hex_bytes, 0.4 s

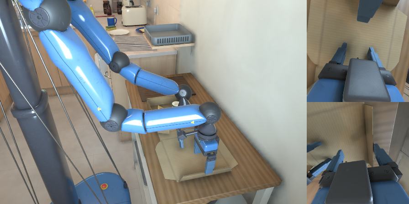R 182 665 610, 1 100 0, 23 0 -97, 94. L 152 696 736, 12 84 -54, -98 0 -22, 67. Base. Camera 717, -1 54 84, 100 1 0

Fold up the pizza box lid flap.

80975F7E38008008000007EA7FE7FF8008008004AB801802803
